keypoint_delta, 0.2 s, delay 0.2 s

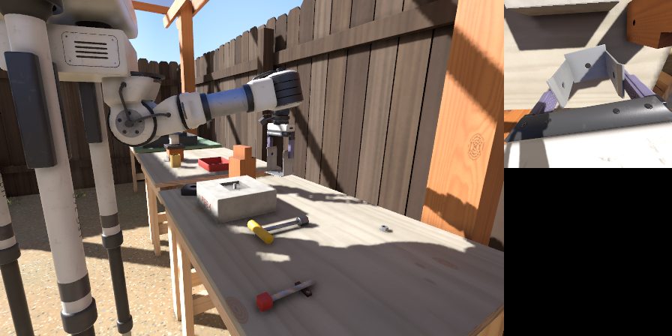R 117 183 1041, 1 100 0, -63 0 77, 104. Base. Camera 358, 0 23 97, 100 -1 0

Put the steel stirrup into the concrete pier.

R404482418481500500512500498 B500500500
